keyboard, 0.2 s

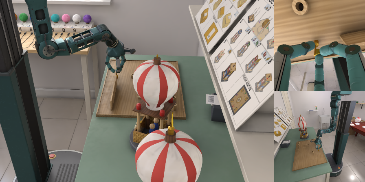R -98 777 1393, 3 100 0, -70 2 -71, 15, tips 0 -19 152, 9 5 139, -15 9 151. Base. Camera 838, 0 54 84, 100 -1 0

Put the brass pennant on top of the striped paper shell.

> d9 r23 s4 k1 l1 z14 thumb 0 -1 -1 index 5 3 2 middle -1 0 0
